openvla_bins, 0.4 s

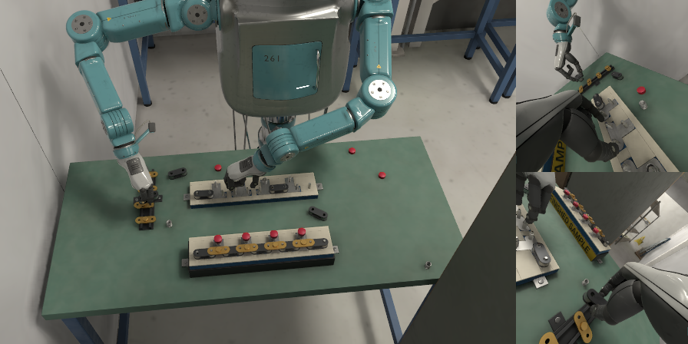R -303 67 1357, 0 63 78, 41 71 -57, 4, tips 15 34 124, 16 60 125, 6 44 64. L -46 40 1401, 0 55 84, 99 -11 8, 29, tips 15 -16 124, 15 -77 125, 7 -43 72. Base. Camera 1170, -1 -63 -78

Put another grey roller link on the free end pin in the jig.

193 119 135 128 140 143 0 128 128 128 128 128 128 128 128 128 169 129 109 123 102 94 51 128 126 128 128 131 128 128 128 128 128 128 128
